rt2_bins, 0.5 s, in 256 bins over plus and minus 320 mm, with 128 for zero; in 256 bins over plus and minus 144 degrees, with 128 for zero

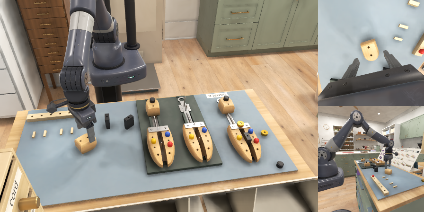R 568 -173 80, 0 0 -100, -93 -36 0, 75. Base. Camera 1285 -153 766, -72 25 -64, 32 95 1

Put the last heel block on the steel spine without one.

0 128 128 110 128 128 128 82 128 128 128
